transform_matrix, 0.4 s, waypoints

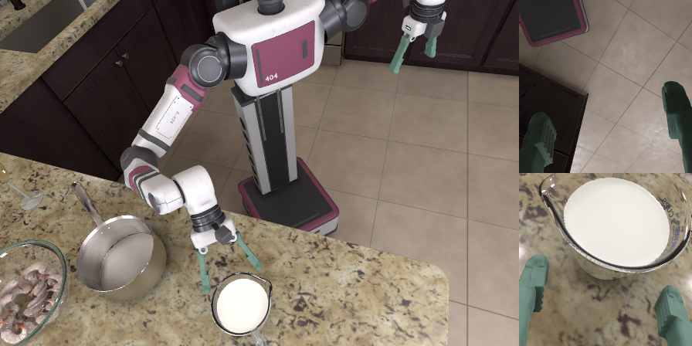R 524 -361 66, 69 -4 -72, -7 -100 -1, 100. L 271 287 173, 0 0 -100, 0 100 0, 100. Camera 788 -326 739, -57 16 -81, 43 89 -13
right matrix: 0.718 -0.067 0.693 0.524 -0.053 -0.998 -0.043 -0.361 0.694 -0.006 -0.720 0.066; gripper: 0.100
left matrix: -1.000 0.000 0.000 0.271 0.000 1.000 0.000 0.287 0.000 0.000 -1.000 0.173; gripper: 0.100

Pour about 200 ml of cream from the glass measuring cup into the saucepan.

right matrix: 0.718 -0.066 0.693 0.534 -0.053 -0.998 -0.040 -0.361 0.694 -0.008 -0.720 0.057
left matrix: -1.000 0.000 0.000 0.271 0.000 1.000 0.000 0.287 0.000 0.000 -1.000 0.174
